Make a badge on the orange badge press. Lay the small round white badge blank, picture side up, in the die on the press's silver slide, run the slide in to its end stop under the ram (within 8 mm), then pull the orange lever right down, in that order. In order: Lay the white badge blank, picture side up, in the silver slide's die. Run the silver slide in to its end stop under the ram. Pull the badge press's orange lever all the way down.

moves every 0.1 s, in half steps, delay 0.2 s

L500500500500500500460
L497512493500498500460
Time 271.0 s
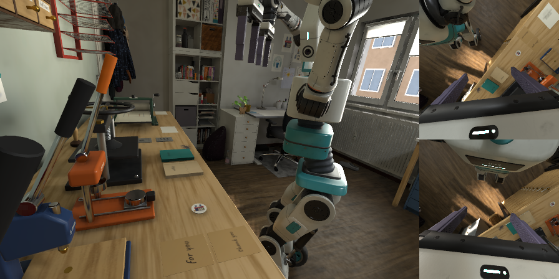C519 R564489510500600500455500411128e624447548 L531489432500600500455500411128e577457384

L489528481501492502460e492522473
L480548467502486504460
L473564455503482505470
L469574448503480507500
L468580444502480508500
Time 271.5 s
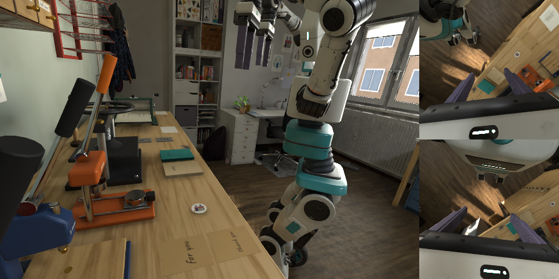C519 R564489510500600500455500411128e624447549 L526501424497600501466500406067e576464376

L468582444501480506500
L468580444501478506500e508558456
L468578444502478508500e513558461
L468578444500478509500e521546468
L468580444499478507500e529530478
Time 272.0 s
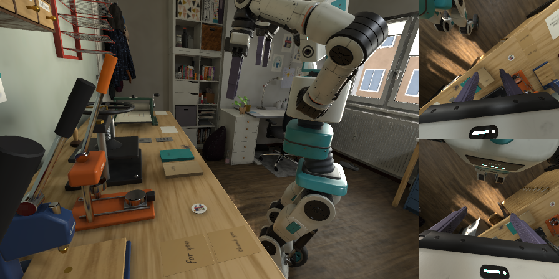C519 R565489510500600500455500411128e624447549 L517524409489599502485501401062e576482362

L469580442499478507500e529528482
L469580442499478507500e526526484
L470582444499478507500e524516489
L470584445499480507500
L472586449499480507500
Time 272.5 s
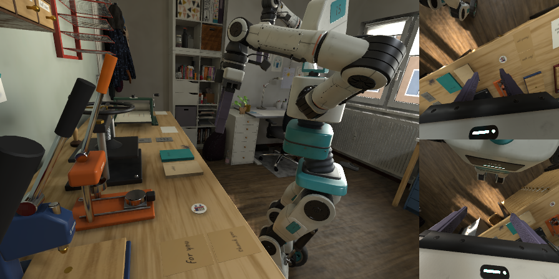C519 R564488510500600500455500411128e624447549 L509544395483599500505501400062e584490356

L474586453496480506500
L475590456496482506500
L477592460498484505500
L481592463498486505500
L484582470498488505500
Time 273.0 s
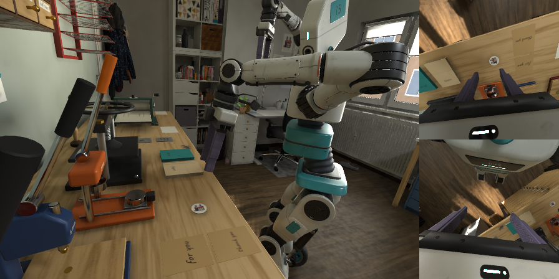C519 R565489510500600500455500411128e624447549 L501572381478597495523500403062e584492355

L487570477498490505500
L492554484499492503500
L496534491499494503500
L498518496
hold
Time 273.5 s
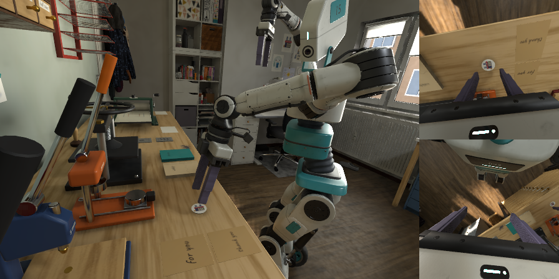C519 R564489510500600500455500411128e624447549 L498587376475597492531500405062e580495355

L500502500
hold
hold
L500508500
L500524500
L498534501
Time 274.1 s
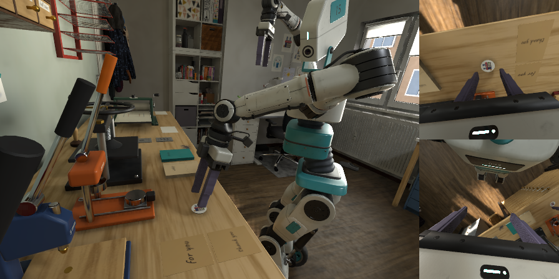C519 R565489510500600500455500411128e624447549 L498589376475597492531500405062e579495355

L499538503
L499532503
L500524500
L500514500
hold
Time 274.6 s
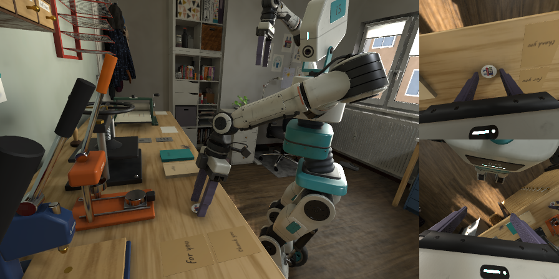C519 R564489510500600500455500411128e624447549 L498597376475597492531500405062e576497355

hold
L500504500500500500470
hold
hold
hold
hold
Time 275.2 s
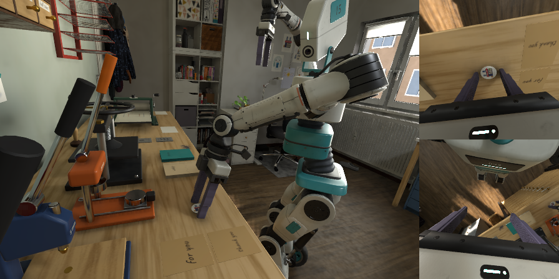C519 R565489510500600500455500411128e624447549 L498598376475596492531500405037e576497355

hold
hold
L500504500499500498494
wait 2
L494484501
L485462500
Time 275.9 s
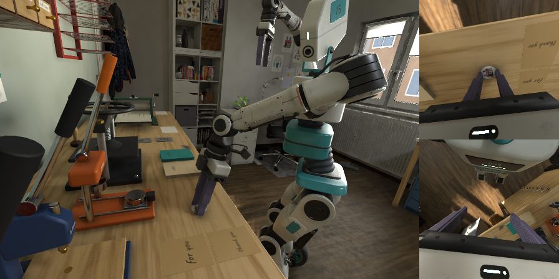C519 R565489510500600500455500411128e624447549 L498598376475597492531500405037e576497355

L471440500
L456430500
L436442501
L420462499
L409482498501500502500
